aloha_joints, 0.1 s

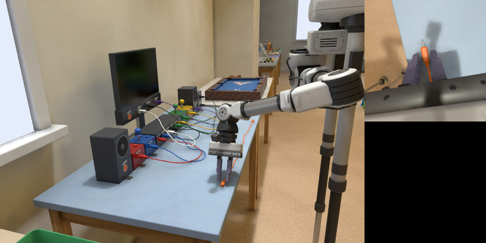R joints -107 96 108 129 -60 -83 -116, 498 351 25, 1 43 -91, 100 -2 0, 20. Torso joints 594. Base. Camera 308 1210 500, 34 -89 -29, -94 -34 -6
[-1.868, 1.676, 1.887, 2.254, -1.040, -1.441, -2.031, 0.18, 0.594, 0.000, 0.000, 0.000]

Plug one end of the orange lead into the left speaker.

[-1.868, 1.661, 1.907, 2.240, -1.015, -1.426, -2.025, 0.18, 0.594, 0.000, 0.000, 0.000]
